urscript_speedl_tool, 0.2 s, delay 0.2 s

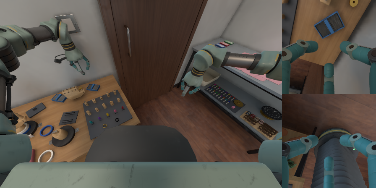R 283 460 377, 0 100 0, 34 0 -94, 41, tips 0 -28 147, 25 14 147, -25 14 147. L -393 406 520, 0 100 0, -99 0 13, 42, tips 0 29 147, 25 -14 147, -25 -15 147. Base. Head 0 52. Camera 591, 0 79 61, 100 0 0

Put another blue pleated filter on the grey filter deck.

speedl(in_tool([0.000, 0.000, 0.000, 0.00, 0.00, 0.00]), a=5) # right
rq_move(182) # right
set_thumb([0.000, 0.000, 0.000]) # right
set_index([0.000, 0.000, 0.000]) # right
set_middle([0.000, 0.000, 0.000]) # right
speedl(in_tool([-0.007, -0.002, 0.114, 0.00, 0.00, 0.00]), a=5) # left
rq_move(181) # left
set_thumb([0.000, 0.000, 0.000]) # left
set_index([0.000, 0.000, 0.000]) # left
set_middle([0.000, 0.000, 0.000]) # left
set_base([0.000, 0.000, 0.00])
set_head([0.00, 0.00])
